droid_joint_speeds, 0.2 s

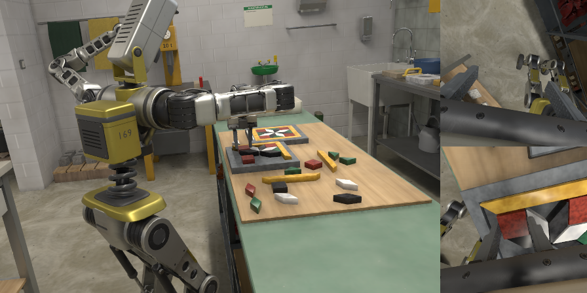R joints 90 36 -94 102 -91 86 22, 437 -123 921, 0 0 -100, 70 -72 0, 44. L joints 169 72 -129 114 -54 115 -137, 281 339 1179, 0 0 -100, 0 -100 0, 110. Torso joints 397. Base. Camera -665 -974 1368, 71 63 -31, 64 -76 -8

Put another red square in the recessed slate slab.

[0.00, 0.00, 0.00, 0.00, 0.00, 0.00, 0.00, 0.47, 0.00, 0.00, 0.00, 0.00, 0.00, 0.00, 0.00, 0.00, 0.000, 0.000, 0.000, 0.00]
